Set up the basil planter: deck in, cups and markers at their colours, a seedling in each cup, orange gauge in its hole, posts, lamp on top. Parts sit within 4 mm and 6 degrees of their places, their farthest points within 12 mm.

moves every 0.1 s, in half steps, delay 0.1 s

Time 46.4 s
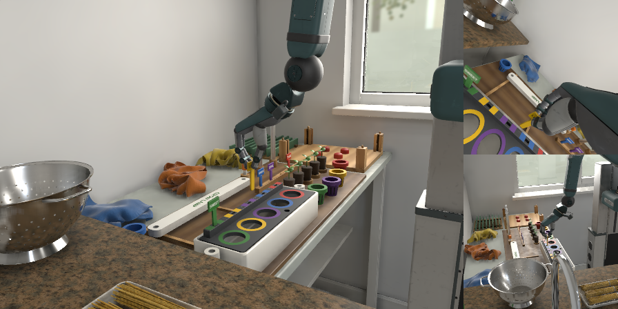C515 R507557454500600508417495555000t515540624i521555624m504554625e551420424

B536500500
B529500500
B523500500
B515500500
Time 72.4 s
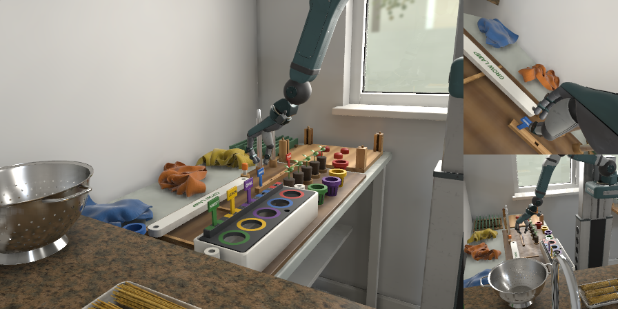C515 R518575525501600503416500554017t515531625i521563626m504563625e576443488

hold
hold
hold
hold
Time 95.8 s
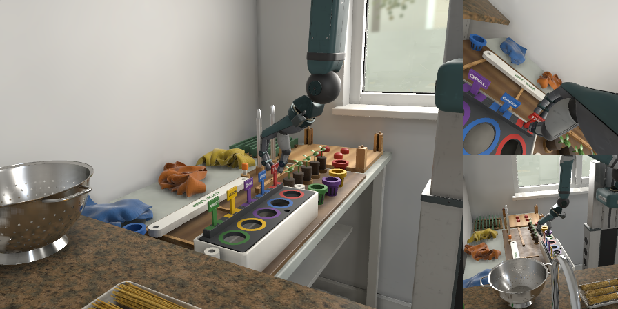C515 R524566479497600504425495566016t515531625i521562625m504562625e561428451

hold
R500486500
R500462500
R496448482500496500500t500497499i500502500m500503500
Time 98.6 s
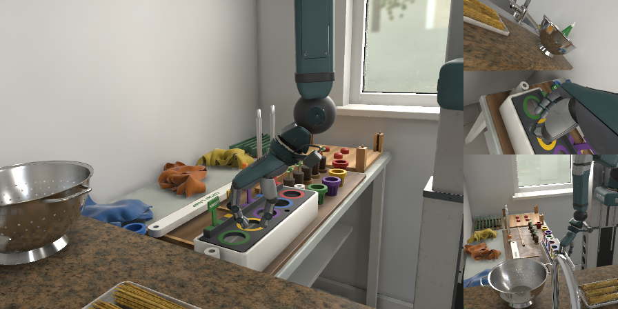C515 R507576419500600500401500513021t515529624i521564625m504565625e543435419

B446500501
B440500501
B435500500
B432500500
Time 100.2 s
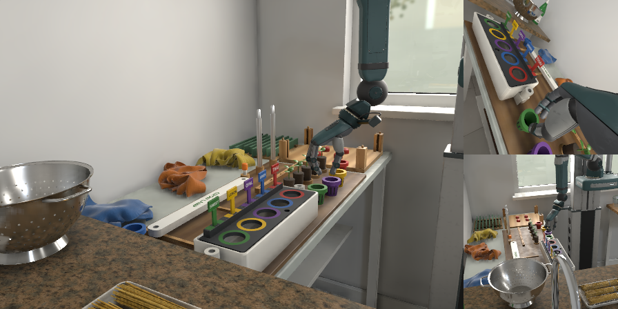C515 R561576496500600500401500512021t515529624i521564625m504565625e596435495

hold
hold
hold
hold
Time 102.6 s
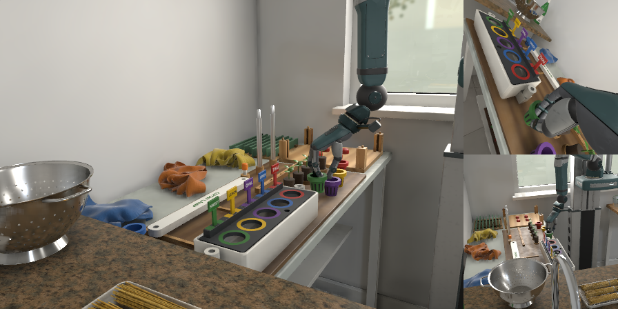C515 R560576495500600500401500511007t515537624i521559625m504559625e595438496

R450448431500482500500
R438472417500480500500
R433486410499480498500
R435494410500480500500
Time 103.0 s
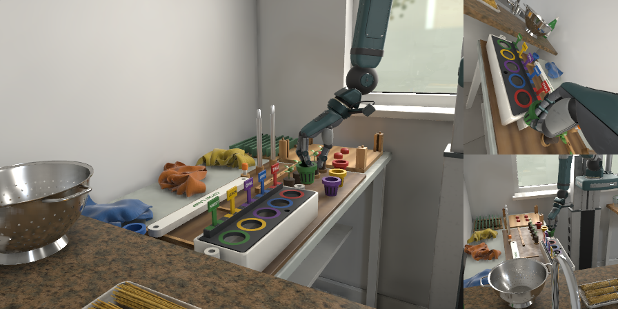C515 R549567481500600500400500498007t515537624i521559625m504559625e600429487

R435494410500482500500
R434494408498484501500
R434494408498484501500
R437496409500484500500
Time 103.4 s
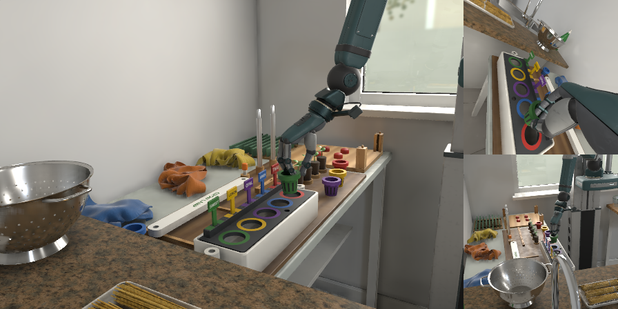C515 R535565462500600500401500485007t515537624i521559625m504559625e598432477

R435494410500486500500
R435494410499486503500
R437494409499488503500
R438494410498488501500
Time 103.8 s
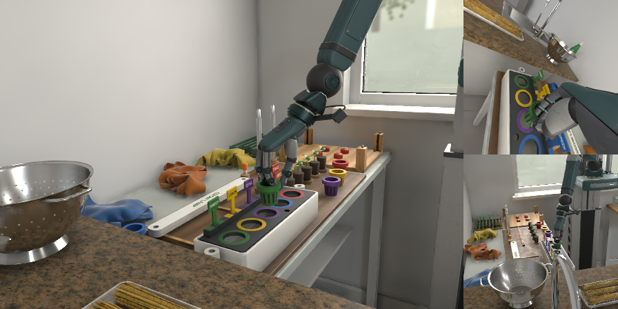C515 R521564443500600500403500474007t515537624i521559625m504559625e596438468

R436496411498490501500
R438500415498490501500
R444506423499490503500
R463518447
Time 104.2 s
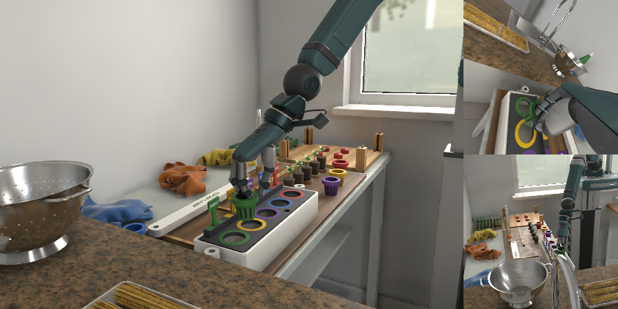C515 R507564425501600500406500467007t515537624i521559625m504559625e594449461

R480526470
R492518488500498500500
hold
R500500500
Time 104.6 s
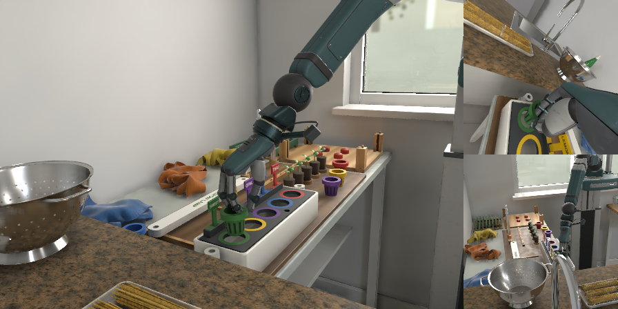C515 R503568419500600500407500465007t515537624i521559625m504559625e592459457

hold
R500502500499502503500
R500512500496502506500
R500524500495502512500
R500538500496500509500
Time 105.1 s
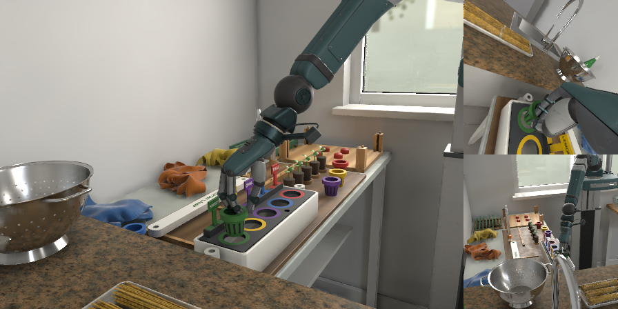C515 R503569419498600499406498465007t515537624i521559625m504559625e592459457

R500546500
R500542500
R500532500
R500514500
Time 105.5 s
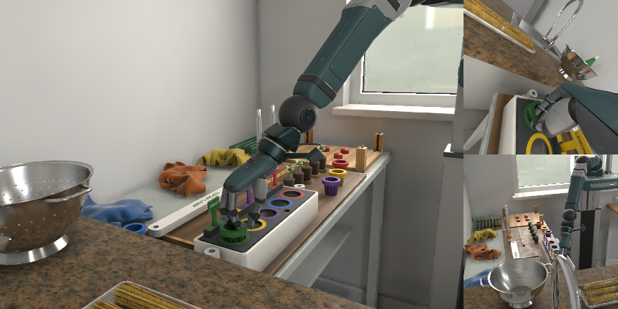C515 R503578419494600497406494465007t515537624i521559625m504559625e591466457

R501504502
hold
R500500500
Rt500504499i500497499m500497499
Rt500501500i500499500m500499500
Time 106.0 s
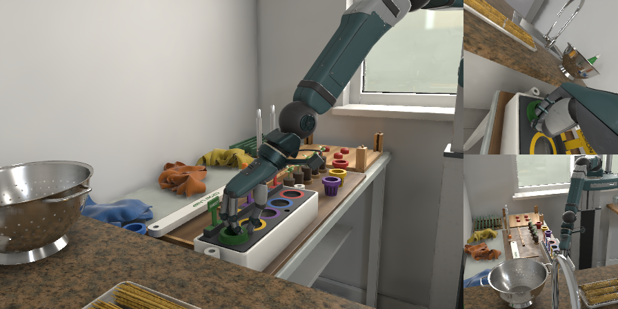C515 R503579419494600497406494465007t515537624i521559625m504559625e591468457

Rt500499500i500501500m500501500
R500500500500500500500t500497500i500503500m500503500
Rt500495500i500505500m500505500
Rt500493500i500506500m500506500
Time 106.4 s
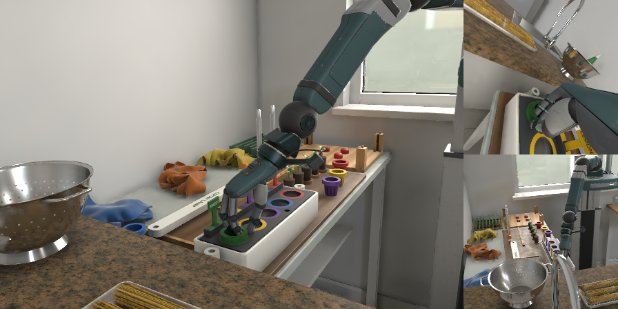C515 R503579419494600497406494465010t515536624i521560625m504560626e591468457

Rt500492500i500504500m500504500
Rt500493500i500501500
Rt500495500
hold
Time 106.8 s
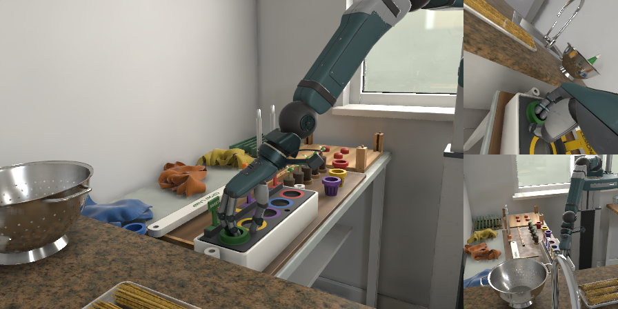C515 R503579419494600497406494465022t515528624i521565625m504565626e591468457

R500496500
R501476502t500499501
R505454506t500501501
R525450532500504500500t500503500
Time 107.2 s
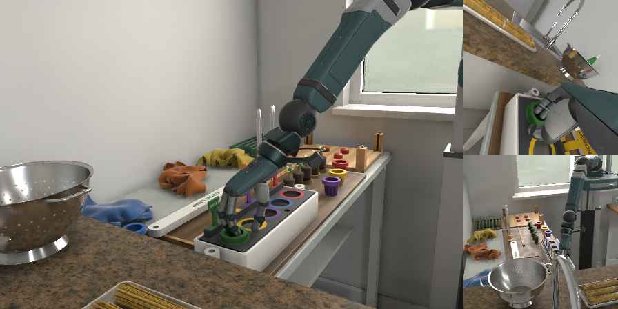C515 R503577419494600497406494465025t515526624i521565625m504565626e591466457

R545462563500508500500
R559482582501510497500
R566500588501510497500
R568510591501512497500
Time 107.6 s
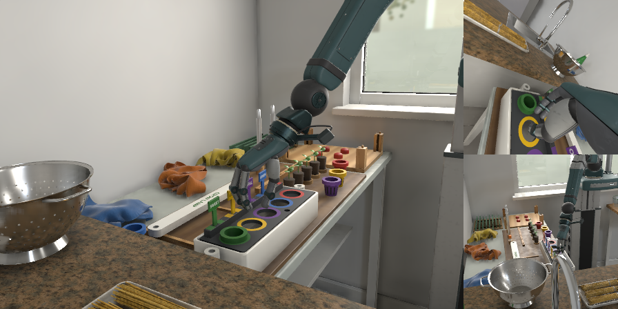C515 R511570430494600497405493470022t515528624i521565625m504565626e593451462

R566512592501512497500
R567510594501514497500
R567510594501514497500
R567510594501514497500
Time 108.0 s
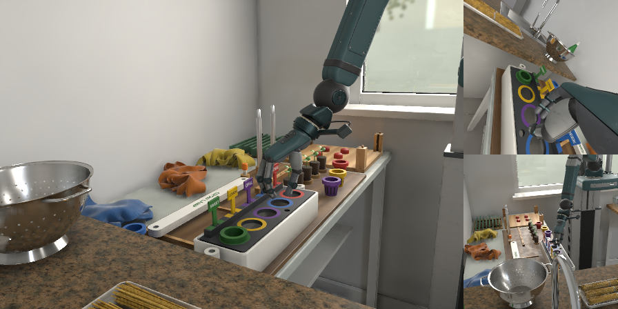C515 R525571449495600498402494479022t515528624i521565625m504565626e594442469

R567510594501516497500
R567510594501516497500
R567512594501518497500
R567512594501520497500
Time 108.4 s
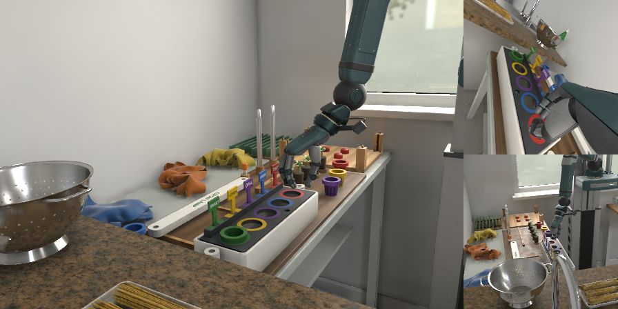C515 R540573469496600499401496490022t515528624i521565625m504565626e595438479

R567510594501520497500
R568508596501522497500
R568510596501524497500
R566510597501524497500
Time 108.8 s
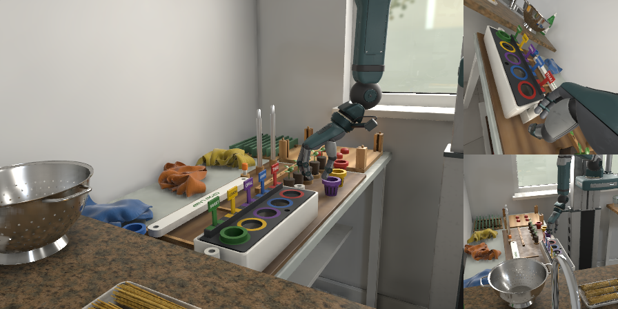C515 R554576488497600499400497505022t515528624i521565625m504565626e595436490

R566510597501526497500
R568510596501528497500
R568510596501528497500
R566510592501530497500
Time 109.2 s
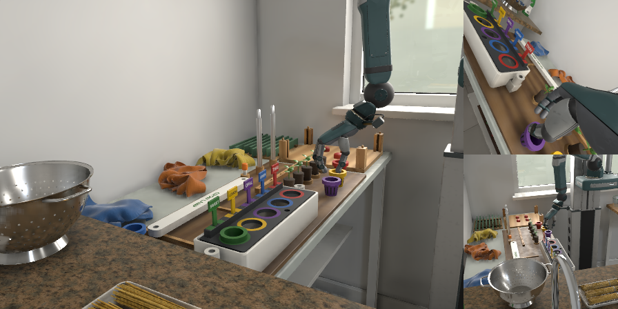C515 R569578508499600500403499524022t515528624i521565625m504565626e597437505

R563510587499528498500
R550508569502522499500
R536504549502516499500
R518502527
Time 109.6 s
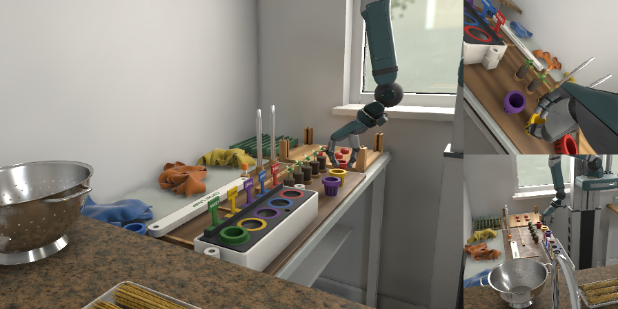C515 R581580524499600500410500543022t515528624i521565625m504565626e601439519

hold
R502500504
hold
hold
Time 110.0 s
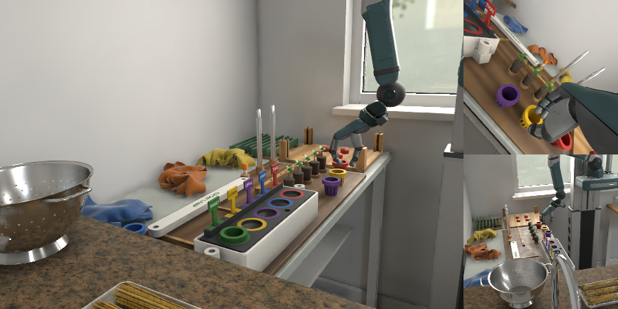C515 R583580528500600500411500546022t515528624i521565625m504565626e602440522

hold
R498518501
R497536504500502500500t500504500i500495500m500494500
R499540503
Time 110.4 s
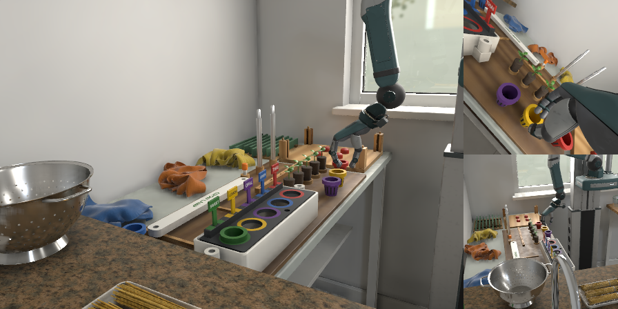C515 R583582528500600500411500546022t515528624i521565625m504565626e601441523

R500530500t500504500i500495500m500494500
R502516499t500504500i500494500m500494500
R500506500500500500500t500504500i500495500m500494500
Rt500504500i500494499m500494499
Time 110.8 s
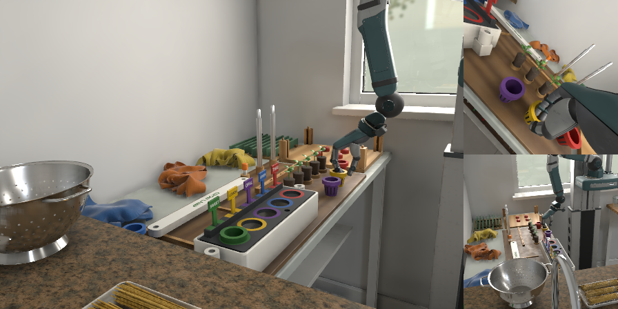C515 R583588528500600500411500546009t515533624i521558626m504557626e599448524

Rt500500499i500498499m500499499
Rt500505498i500497499m500499499
Rt501509497i499495498m501498499
R500496500
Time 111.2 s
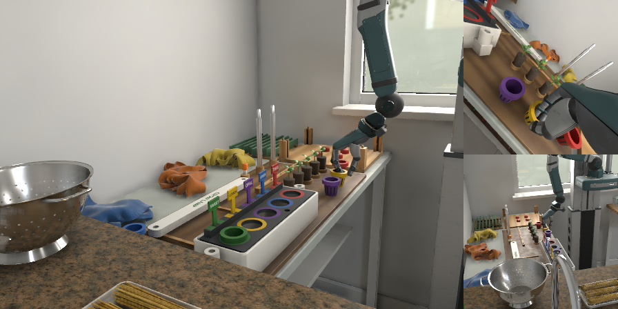C515 R583588528500600500411500546008t515533624i521556625m504556625e599448524

R500476500
R499452498
R492428488500496500500m500497498
R481416476500490500500
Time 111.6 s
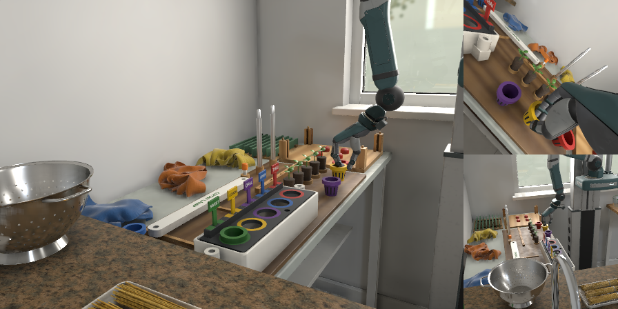C515 R583581528500600500411500546006t515535624i521555625m505556626e601443523

R465426453500482500500
R450448431500476500500
R438472417500472500500
R434488412500472500500
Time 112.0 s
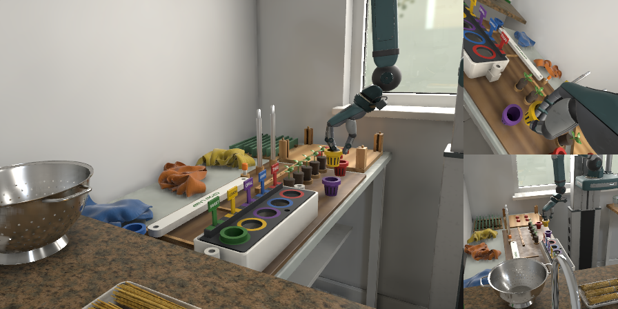C515 R575567517500600500406500533006t515534624i521555625m505556625e605427512

R432496409498472501500
R432496409498474501500
R434496408498474501500
R434496408500476500500
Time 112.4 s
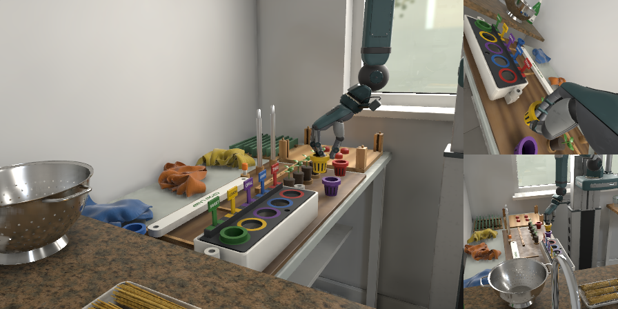C515 R561566499500600500401500514006t515534624i521555625m505556625e602426498

R436496407500478500500
R436496407498480501500
R434494408498480501500
R434494408500480500500
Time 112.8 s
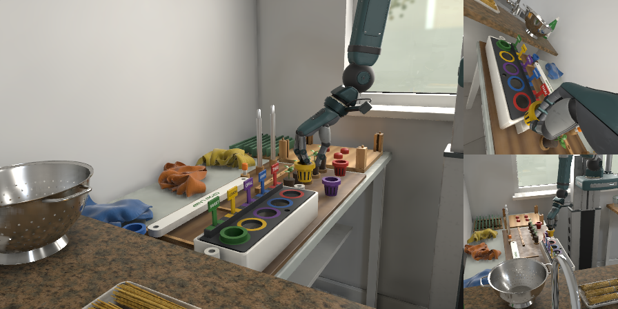C515 R547565480500600500400500498006t515534624i521555625m505556625e600428487

R435496410500482500500
R437496409498484501500
R435494410499484503500
R436494411501484502500
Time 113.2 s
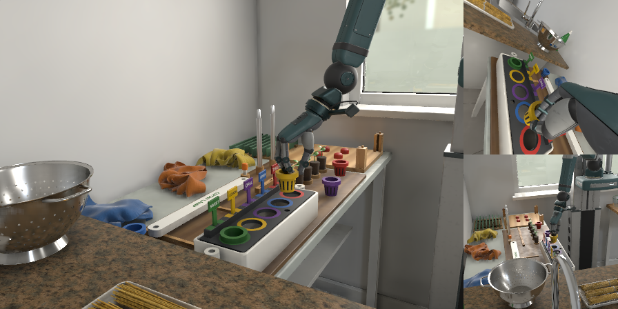C515 R533564461500600500401500484006t515534624i521555625m505556625e599432477

R435496410500486500500
R438496410498488501500
R439500414498488501500
R446508422498490501500
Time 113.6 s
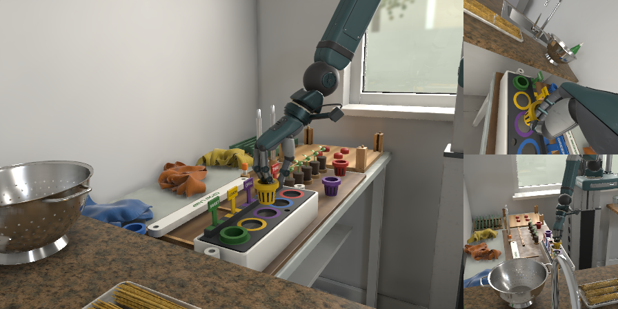C515 R519564443500600500403500474006t515534624i521555625m505556625e596439468

R462518445498494501500
R479526470499496503500
R492518488
hold
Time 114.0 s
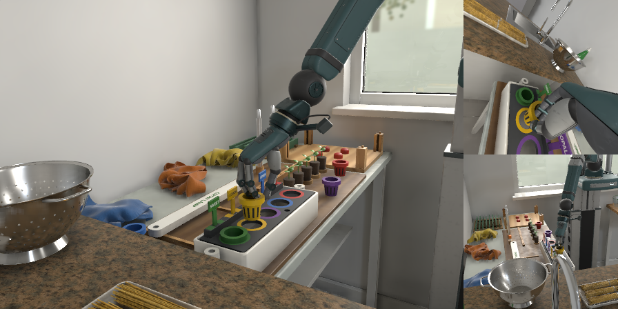C515 R512568433500600500405500470006t515535624i521555625m505556625e594448463

R502500499
hold
R500502500
R498516501503498501500
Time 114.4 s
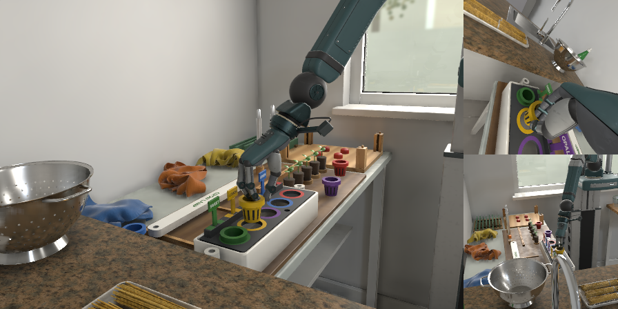C515 R512568433500600500405499470006t515534624i521555625m505556625e593449463

R498534501503496501500
R500544500
R500542500
R500532500
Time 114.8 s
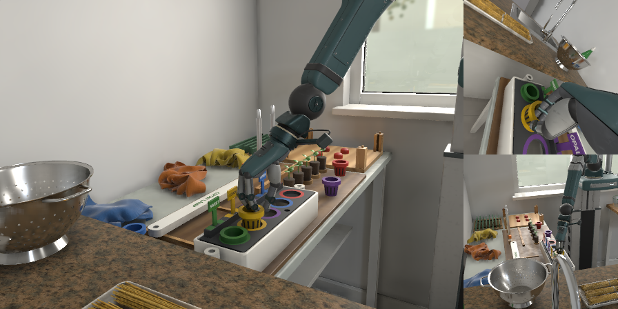C515 R511575433499600501405500468006t515535624i521555625m505556625e592454462

R500524500
R500512500
hold
hold
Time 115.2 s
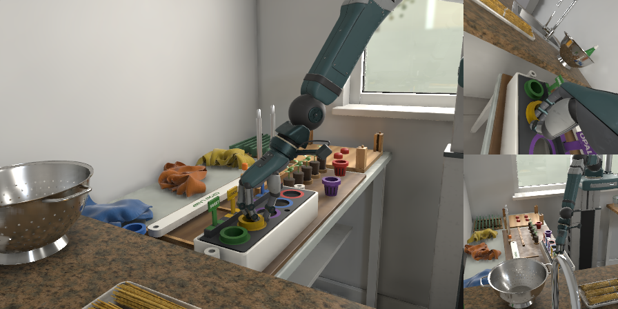C515 R511579433499600501405500468006t515534624i521555625m505556625e591458462

R500500500
Rt500505499i500497499m500498500
Rt500502500i500499500m500499500
Rt500499500i500501500m500501500
Rt500497500i500503500m500503500
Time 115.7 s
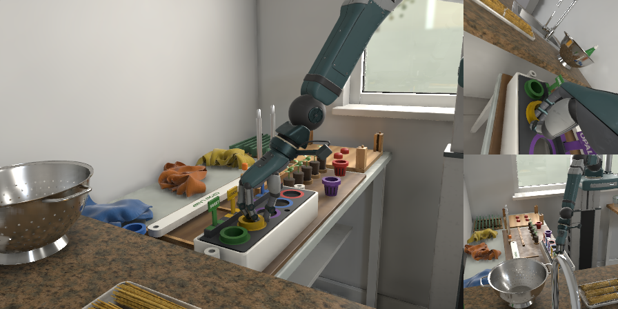C515 R511579433499600501405499468007t515534624i521556626m504556626e591458462

Rt500495500i500505500m500505500
Rt500494500i500508500m500508500
Rt500497500
hold
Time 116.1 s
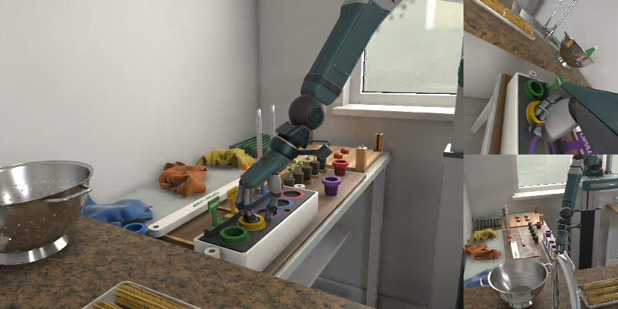C515 R511579433499600501405499468019t515529624i521562625m504562626e591458462

hold
hold
R500496500
R501478502
R504460504
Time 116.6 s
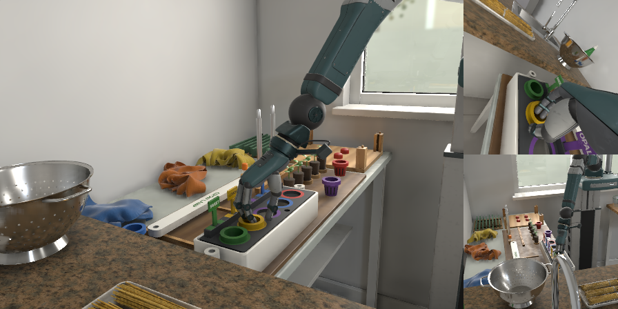C515 R511579433499600501405499468022t515528624i521565625m504565626e591458462

R521452525500502500500
R540458549500506500500
R554478569500510500500
R562500579499512498500
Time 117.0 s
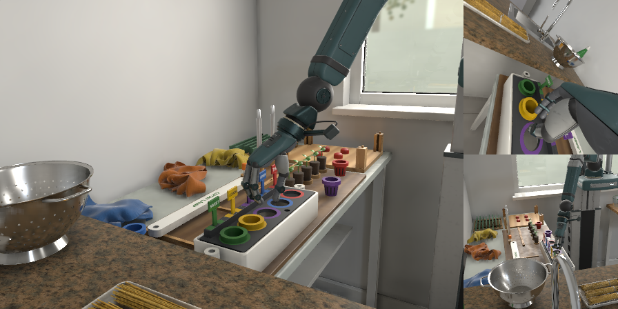C515 R517570440498600501404499471022t515528624i521565625m504565626e593447465

R565512582499512498500
R563514582500512500500
R564512584500514500500
R566512583501514497500
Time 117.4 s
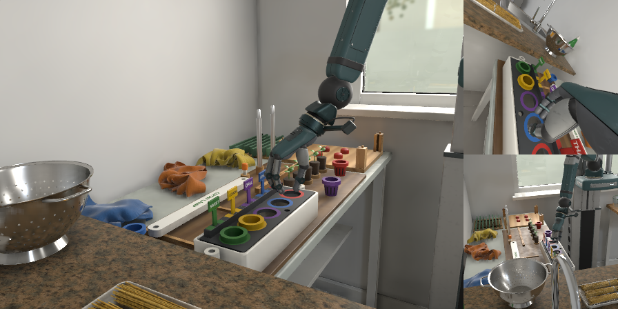C515 R531572457498600500402499480022t515528624i521565625m504565626e595440472

R566512583501516497500
R564514584499516498500
R564512584500518500500
R564512584500518500500
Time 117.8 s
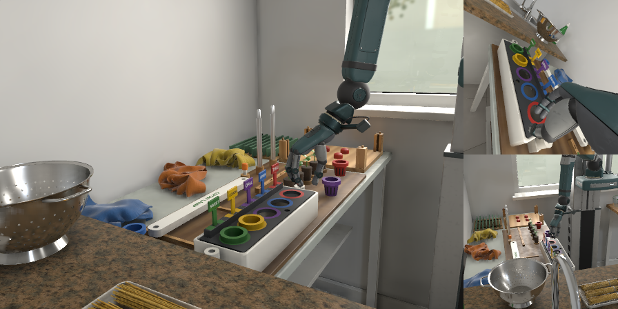C515 R545574474499600500400499492022t515528624i521565625m504565626e595437480

R564512584499520498500
R564512584501522497500
R565512586500522500500
R565512586500522500500
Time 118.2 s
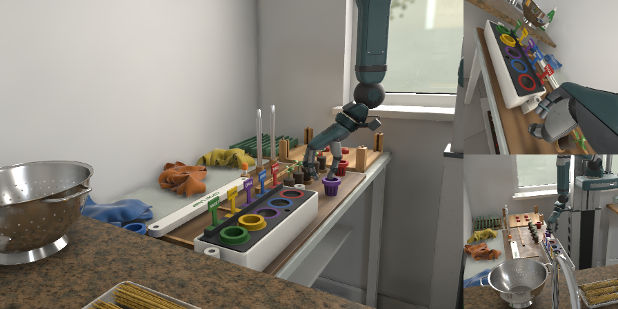C515 R559577491500600500400500507022t515528624i521565625m504565626e595436491

R563512582502524499500
R558510576501522497500
R545508558499518498500
R531506540500512500500
